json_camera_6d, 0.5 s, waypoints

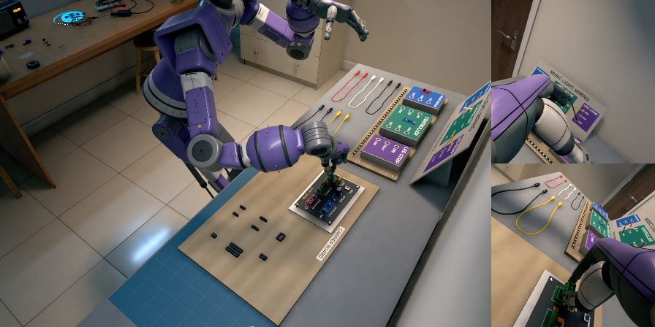R 263 16 1112, 14 74 66, 66 -57 49, 5, tips 15 32 124, 16 60 125, 6 45 63, -11 43 56. L 304 -390 1106, 13 95 -30, -99 11 -7, 96, tips 15 12 123, 21 -106 124, 4 -106 125, -13 -107 122. Base. Camera 864, -4 -72 -70
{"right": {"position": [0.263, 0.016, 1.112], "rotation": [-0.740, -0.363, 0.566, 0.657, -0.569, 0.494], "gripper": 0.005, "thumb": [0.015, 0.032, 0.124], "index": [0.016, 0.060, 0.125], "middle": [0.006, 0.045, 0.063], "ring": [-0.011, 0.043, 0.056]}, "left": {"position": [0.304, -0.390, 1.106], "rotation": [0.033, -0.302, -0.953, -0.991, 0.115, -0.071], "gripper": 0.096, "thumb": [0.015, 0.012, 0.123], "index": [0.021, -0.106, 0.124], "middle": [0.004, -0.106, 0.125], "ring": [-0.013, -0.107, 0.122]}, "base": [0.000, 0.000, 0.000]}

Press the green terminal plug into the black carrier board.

{"right": {"position": [0.264, 0.027, 1.121], "rotation": [-0.734, -0.355, 0.579, 0.659, -0.578, 0.481], "gripper": 0.000, "thumb": [0.022, 0.067, 0.107], "index": [0.022, 0.026, 0.107], "middle": [0.006, 0.044, 0.063], "ring": [-0.011, 0.043, 0.056]}, "left": {"position": [0.304, -0.390, 1.106], "rotation": [0.033, -0.301, -0.953, -0.991, 0.115, -0.071], "gripper": 0.096, "thumb": [0.015, 0.012, 0.123], "index": [0.021, -0.106, 0.124], "middle": [0.004, -0.106, 0.125], "ring": [-0.013, -0.107, 0.122]}, "base": [0.000, 0.000, 0.000]}
